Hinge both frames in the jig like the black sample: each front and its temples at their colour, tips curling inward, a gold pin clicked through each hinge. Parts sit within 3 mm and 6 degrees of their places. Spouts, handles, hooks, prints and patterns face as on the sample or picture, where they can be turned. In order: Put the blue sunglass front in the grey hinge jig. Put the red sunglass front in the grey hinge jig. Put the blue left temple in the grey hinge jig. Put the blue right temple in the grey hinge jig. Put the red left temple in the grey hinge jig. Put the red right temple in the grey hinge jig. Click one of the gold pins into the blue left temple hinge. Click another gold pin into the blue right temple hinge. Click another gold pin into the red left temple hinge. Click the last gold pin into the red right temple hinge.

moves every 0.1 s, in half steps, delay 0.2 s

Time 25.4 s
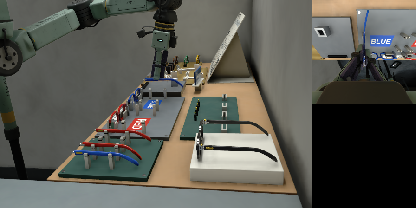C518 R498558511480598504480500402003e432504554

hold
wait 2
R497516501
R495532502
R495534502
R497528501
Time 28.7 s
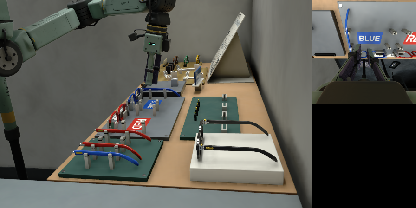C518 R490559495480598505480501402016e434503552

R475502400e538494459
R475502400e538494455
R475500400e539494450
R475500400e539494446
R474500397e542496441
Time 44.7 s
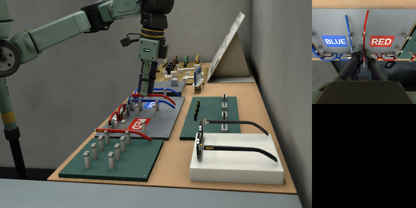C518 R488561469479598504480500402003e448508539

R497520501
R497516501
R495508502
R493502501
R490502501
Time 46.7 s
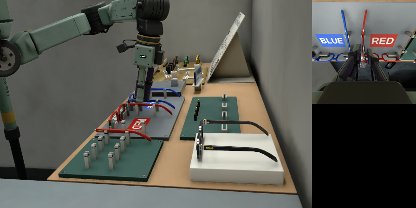C518 R485561467480598504480500402016e448507540

R475498420e531494451
R470502406e535492441
R468504400e536492431
R467504398e535496428
R470504401e531496428
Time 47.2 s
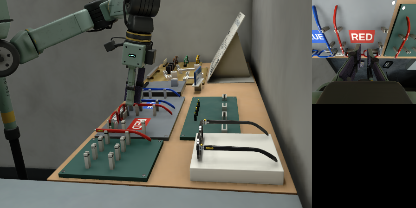C518 R478559446480598505480500402016e455505526

R473502412
R475502425
R483502447
R489502466
R495500484
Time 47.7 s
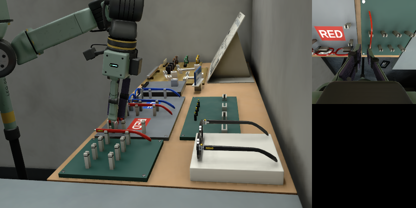C518 R471560424480598504480500402016e462505509

R498500495
hold
R500500500
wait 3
R500514500
R501526498e503506499
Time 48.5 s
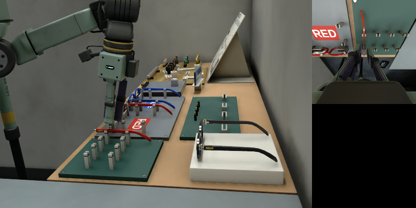C518 R471560422480598504480500402016e462505508

R501530498
R500524500
hold
R500504500
hold
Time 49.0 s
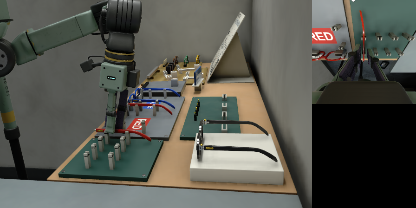C518 R471566422480598504480500402016e463507508

R500500500500500500484
hold
hold
hold
hold
hold
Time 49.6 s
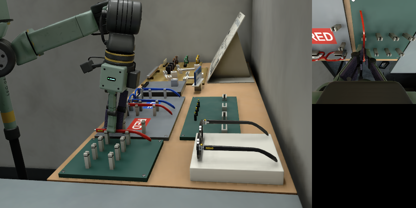C518 R471566422480598504480500402004e463507508

R500490500
R500472500
R502456501
R504450505
R512458516e490476506
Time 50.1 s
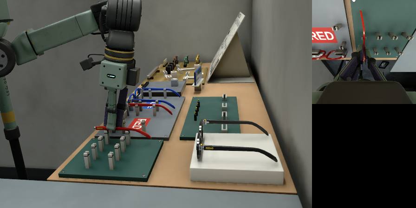C518 R471562422480598504480500402003e462505508

R525478530
R533496543
R540510552
R538514548
R529512534
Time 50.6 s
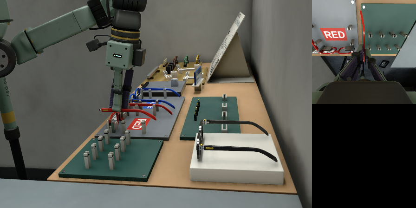C518 R477556429480598504480500402003e460504514

R517508519
R507504508
R503502504
hold
hold
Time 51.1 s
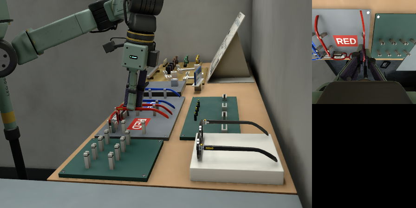C518 R482558436480598504480500402003e460505517

hold
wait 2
R497516501e499500502
R495530502
R496534503
R497530501
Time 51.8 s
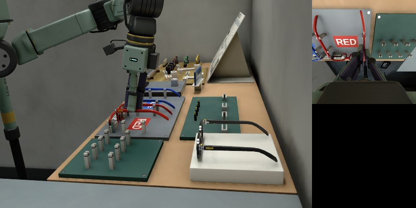C518 R482561436480598504480500402003e460506517

R497522501
R497514501
R497508501
R495502502
R490502501
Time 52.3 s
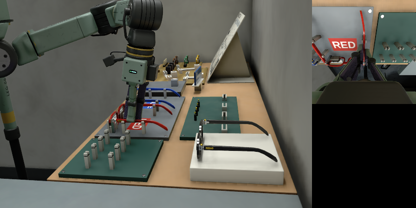C518 R481566437480598504480500402003e460509518

R490502501
hold
R497500501
hold
hold
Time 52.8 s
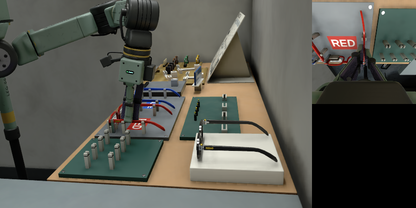C518 R479566437480598504480500402003e460509519

R500500500500500500510
hold
hold
hold
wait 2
R500498500
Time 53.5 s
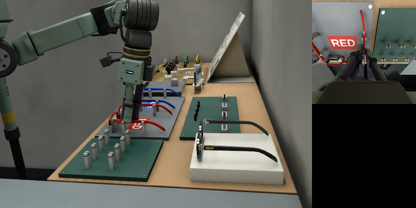C518 R479566437480598504480500402016e460509519

R502484501
R504470505499500497500
R510468510500500496500e492480507
R518476517500500496500e491480509
R536486529498500495500e489492519
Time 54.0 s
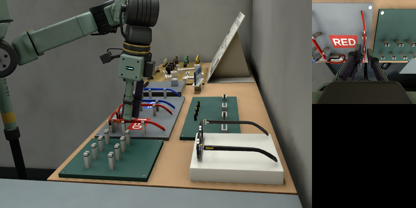C518 R480562437481598504480500402016e459506520

R551496544498500495500e489500524
R565500556499500493500
R576502565499500490500
R579502568499500490500
R578502570499500490500e489504524
